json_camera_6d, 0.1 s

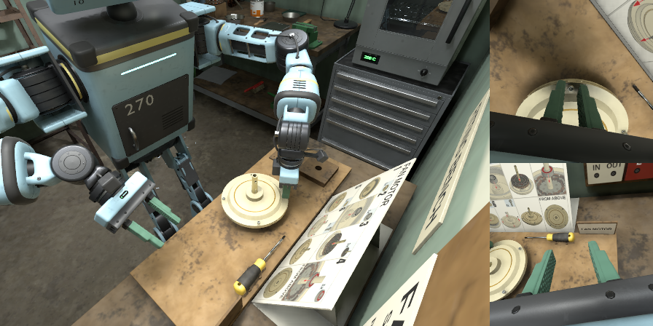R -160 137 539, 75 64 18, -41 66 -63, 48. L 122 83 792, 2 72 69, -15 69 -71, 18. Base. Camera 694, -2 -72 -69
{"right": {"position": [-0.160, 0.137, 0.539], "rotation": [0.518, -0.405, -0.753, -0.407, 0.658, -0.634], "gripper": 0.048}, "left": {"position": [0.122, 0.083, 0.792], "rotation": [0.988, 0.093, -0.122, -0.152, 0.687, -0.711], "gripper": 0.018}, "base": [0.000, 0.000, 0.000]}

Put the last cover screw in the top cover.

{"right": {"position": [-0.138, 0.148, 0.550], "rotation": [0.475, -0.236, -0.848, -0.566, 0.655, -0.500], "gripper": 0.043}, "left": {"position": [0.124, 0.069, 0.790], "rotation": [0.986, 0.102, -0.131, -0.165, 0.685, -0.710], "gripper": 0.018}, "base": [0.000, 0.000, 0.000]}
